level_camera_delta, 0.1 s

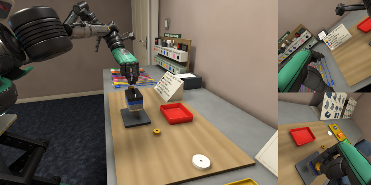R -40 201 605, 0 100 0, 65 0 -76, 3, tips 15 39 123, 23 57 125, 7 57 124, -10 40 66, -21 39 59. L -170 98 846, 0 100 0, -98 0 -22, 96, tips 15 12 123, 21 -106 124, 4 -106 125, -12 -107 122, -28 -104 102. Camera 1165, -1 39 92, 100 3 0

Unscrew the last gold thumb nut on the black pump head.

R499501499500500500503t500497502i500501501m500501501r500500500l500500500 L500500499
